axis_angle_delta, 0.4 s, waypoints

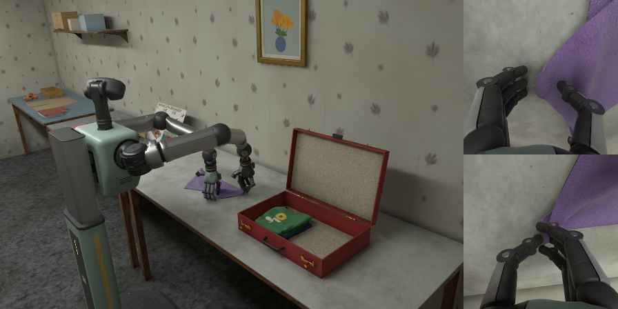R 678 -212 46, 14 9 -99, -2 100 9, 1, tips 0 -5 143, 23 2 145, 0 13 149, -23 2 145. L 529 -105 19, 1 -3 -100, 94 35 0, 49, tips 0 37 145, 23 -30 146, 0 -30 147, -23 -30 147. Base. Camera -530 -1569 949, 59 72 -36, 76 -65 -6

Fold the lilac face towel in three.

right position: 0.0 0.0 0.0; gripper: 0.0; thumb: 0.0 0.6 -0.3; index: 0.0 0.1 0.0; middle: 0.0 -1.2 -0.5; ring: 0.0 0.0 0.0
left position: 0.1 0.2 -0.4; rotation: -0.18 0.98 -0.12 0.9; gripper: 1.9; thumb: 0.0 -1.5 0.0; index: 0.0 1.4 0.0; middle: 0.0 1.5 0.0; ring: 0.0 1.5 0.0
base: 0.0 0.0 0.0
